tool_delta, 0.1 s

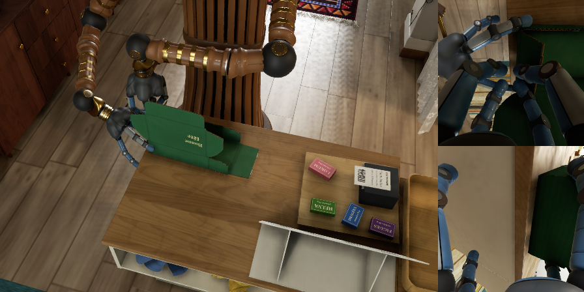R -244 1294 1050, 83 50 -25, 13 -61 -78, 195, tips 0 -110 179, 115 -4 176, -3 114 177, -110 0 179. L -232 1137 1054, 0 100 0, 89 0 46, 20, tips 0 19 179, 21 0 179, 0 -20 179, -19 0 179. Base. Camera 2119, 1 78 62, 100 -1 0

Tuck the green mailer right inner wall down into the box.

R498499500500499499494t500500500i446538505m536451506r499500500 L482518504500500501490t500495500i495500500m500506500r505500500 B500500500
